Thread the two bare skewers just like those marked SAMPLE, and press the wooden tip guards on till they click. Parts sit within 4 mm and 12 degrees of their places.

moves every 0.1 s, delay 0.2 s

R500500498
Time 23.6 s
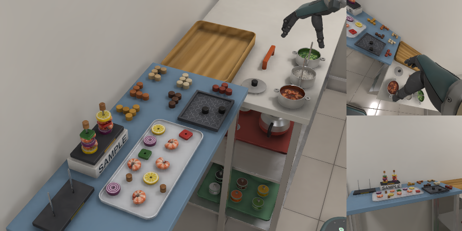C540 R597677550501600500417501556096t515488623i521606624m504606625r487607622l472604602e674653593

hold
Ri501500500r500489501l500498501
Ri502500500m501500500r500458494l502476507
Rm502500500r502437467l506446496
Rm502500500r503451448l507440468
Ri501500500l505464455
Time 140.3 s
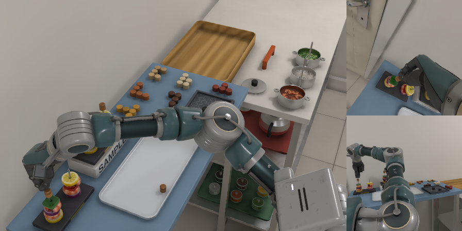C540 R424703428500600500409500541000t515546624i524550625m505551624r490543556l478542551e525670443

R503498497t501500498i499502499m501503499r500499502
Rt500487501i500510500m501510501r500498507l501499504
R501500498t500483501i501512501m500513501r500498505l501498505
Ri500510500m500509501r500499503
Rr500500502
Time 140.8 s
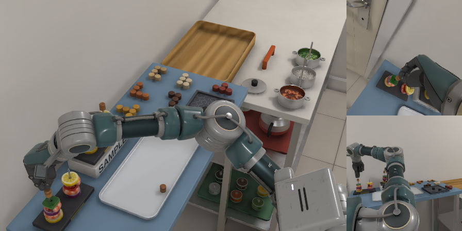C540 R424702428500600500409500542003t515539624i524557625m506558625r490541561l479541554e526670444

R501501499t500498500r500500502l500500502
R501502499i500501500r500500502
R500506499r500500502l500500502
R500510499r500500502
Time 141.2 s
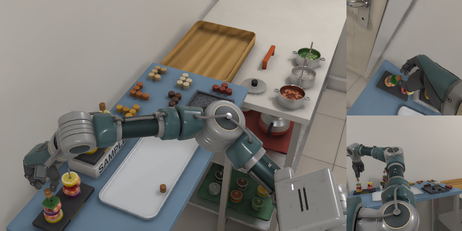C540 R424703428500600500409500542020t515529624i524564625m506564625r490541563l479540557e526670444

R500512499e500502501
R501511499l500499501e500502501
R501506498
hold
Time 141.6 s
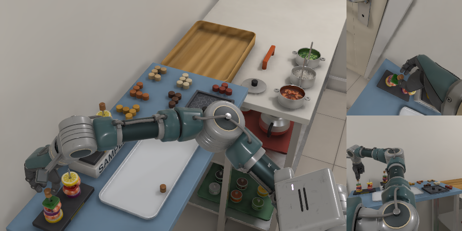C540 R424707428500600500409500542020t515529624i524564625m506564625r490540565l478540559e526671445

hold
R500500499t500503500i500497500m500498500
R500501499t500505500i500495500m500496500
Rt500505500i500495500m500496500
Rt500501500i500499500m501500500
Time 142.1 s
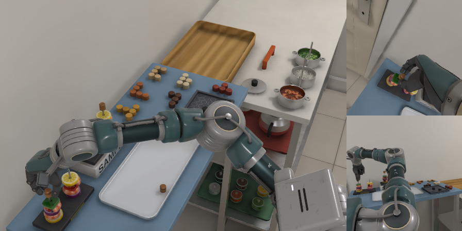C540 R424708428500600500409500542019t515529624i524564625m506564625r490540566l478539560e526671445

Rt501504498i499499499m500499499l501500499
R501499499t501508497i499497498m500497498r500500497l501500497
R501497499t501509498i499496499
R500495499t501508498r500500497l501500497
R500494498r500500497l501500498
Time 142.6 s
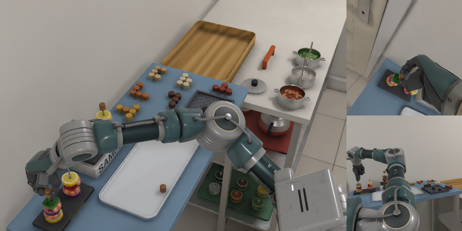C540 R425709428500600500409500541011t515534624i523560625m506560624r490540564l479539558e526671445

R500494498t501509498i500495499m500498500l500500498
Rr500500497l500500498
Rm500497499l500500498
Rt501510497i499495498m499496499r500501497l500501498
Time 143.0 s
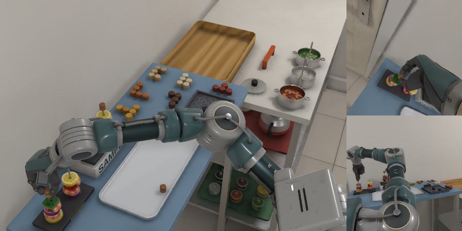C540 R424707428500600500409500542010t515534624i524559625m507559624r491540561l479539555e526671445

Rl500501498
hold
Rm500497499r499501499l500501499
hold
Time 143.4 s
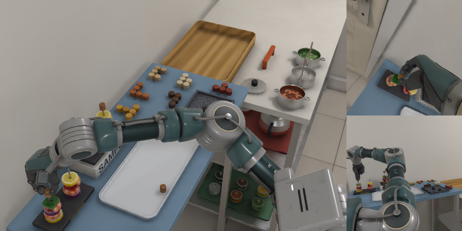C540 R424707428500600500409500541009t515534624i524558625m506559625r490542557l479541552e526671445

Rt501505498i499498499m500499499
R501499499t501500500i500500501m499500500r501499500l500499500
Rt500499500i500501500m500501500
Rt500499500i500501500m500502500
R502494499t500498500i500502499m500502500
R505483500500502500500t500497500i500503500m500503500
R516483504500507500500t500494500i500506500m500506500r500499502l500500502
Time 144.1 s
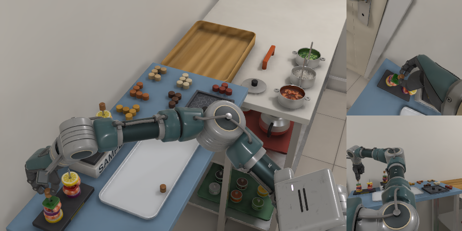C540 R425706428500600500409500542014t515532624i524561625m505561625r491541557l478540552e526670445

R532495509500514500500m501505500r499501505l501499505
R542508514500518500500r499500505e528488521
R544511515500519500500r500499504e528488519
R542511513500519499500m500501500r500499503l500500502
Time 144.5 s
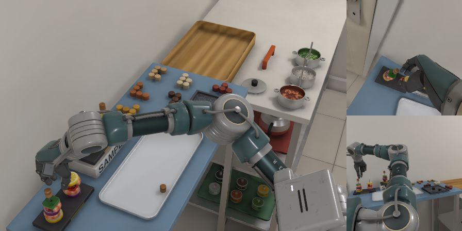C540 R433703430499600500415499553024t515527624i524566625m506566625r490541561l479539555e530667447

R539511511500520499500
R537511511500520499500r500500502l500500502
R536509511500520499500l500500502
R537510511500520499500r500501502e518495507
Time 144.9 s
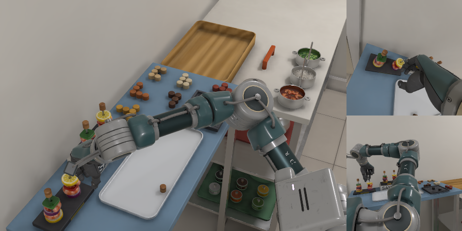C540 R450707436499600500433500574026t515526624i524567625m506567625r490540564l479539558e542663454

R537510511500520499500e518495507
R537510511500520500500e518496508
R537509512500519500500e517498509
R538510512500519499500e518500509
